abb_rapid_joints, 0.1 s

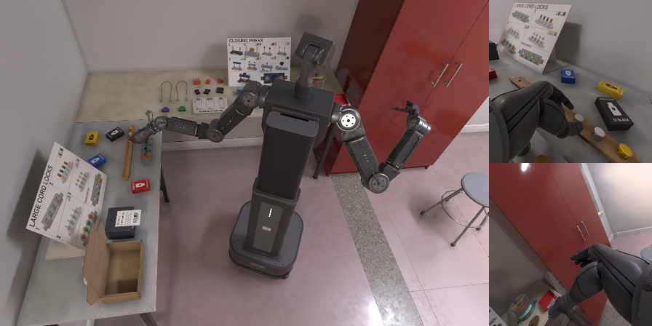R joints -29 34 72 128 91 -64 55, 346 -459 367, 66 68 -32, 72 -70 1, 81, tips 13 -10 103, 18 89 104, 3 90 105, -11 90 102, -24 88 86. L joints -3 26 96 66 -36 -42 108, -42 823 51, 15 76 -64, 98 -19 0, 16, tips 13 -20 105, 13 -59 105, 5 -37 62, -9 -34 56, -18 -32 50. Torso joints 794. Base. Camera -1031 -50 1309, 63 15 -77, 30 -95 6
T_ROB_R: MoveAbsJ [-29.3,34.2,71.7,127.6,90.6,-64.0,54.5], vmax, fine, tool0;
T_ROB_R: g_MoveTo 80.6;
T_ROB_R: Set_thumb [12.5,-10.4,103.3];
T_ROB_R: Set_index [17.8,89.0,104.3];
T_ROB_R: Set_middle [3.3,89.6,105.3];
T_ROB_R: Set_ring [-10.6,89.9,102.2];
T_ROB_R: Set_little [-23.6,87.9,85.8];
T_ROB_L: MoveAbsJ [-3.3,26.1,95.8,65.9,-36.3,-42.2,107.8], vmax, fine, tool0;
T_ROB_L: g_MoveTo 15.8;
T_ROB_L: Set_thumb [12.7,-19.6,104.6];
T_ROB_L: Set_index [12.9,-59.4,105.4];
T_ROB_L: Set_middle [5.1,-36.8,62.2];
T_ROB_L: Set_ring [-8.6,-33.6,55.8];
T_ROB_L: Set_little [-18.1,-32.5,50.1];
Set_torso [794.4];
Set_base [0.0,0.0,0.0];

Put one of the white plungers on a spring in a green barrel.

T_ROB_R: MoveAbsJ [-29.3,34.2,71.7,127.6,90.5,-63.9,54.5], vmax, fine, tool0;
T_ROB_L: MoveAbsJ [-3.0,29.6,96.5,58.5,-41.2,-39.9,112.6], vmax, fine, tool0;
T_ROB_L: g_MoveTo 15.7;
T_ROB_L: Set_thumb [12.6,-19.7,104.6];
T_ROB_L: Set_index [12.3,-58.5,105.3];
T_ROB_L: Set_middle [5.1,-36.9,62.4];
T_ROB_L: Set_ring [-8.7,-33.7,55.1];
T_ROB_L: Set_little [-17.3,-32.6,49.4];
